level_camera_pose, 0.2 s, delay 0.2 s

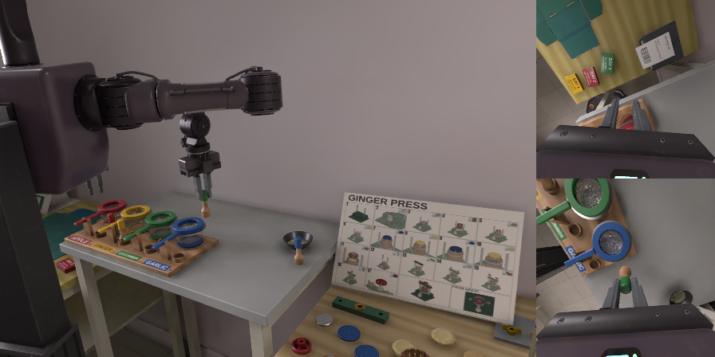R -218 448 1161, 0 100 0, 77 0 64, 18. L -672 524 1467, 0 100 0, 88 0 47, 24. Base. Camera 636, -2 33 94, 100 7 0
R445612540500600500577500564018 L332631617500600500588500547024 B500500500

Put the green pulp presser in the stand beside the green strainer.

R421613543501600500573499568008
